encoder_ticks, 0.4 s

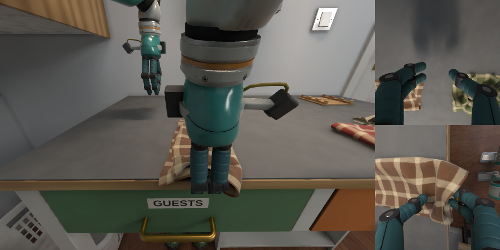R joints 109 40 -89 132 66 -86 -62, 361 -24 195, 28 0 -96, -96 0 -28, 36, tips 0 -27 145, 12 26 146, -12 26 146. L joints 114 37 -82 52 -82 87 36, 649 108 268, 0 0 -100, 100 -6 0, 40, tips 0 29 145, 12 -28 147, -12 -28 147. Torso joints 406. Base. Head 0 25. Camera 191 0 344, 91 0 -42, 0 -100 0
3293,2501,1039,3546,2798,1075,1348,36,0,-27,145,12,26,146,-12,26,146,3346,2467,1114,2637,1114,3042,2456,40,0,29,145,12,-28,147,-12,-28,147,406,0,0,2048,2048,2332

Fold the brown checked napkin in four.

3272,2538,1082,3459,2955,1134,1203,0,0,1,136,12,3,140,-12,3,140,3346,2466,1114,2634,1114,3043,2454,40,0,30,145,12,-28,147,-12,-28,147,406,0,0,2048,2049,2332
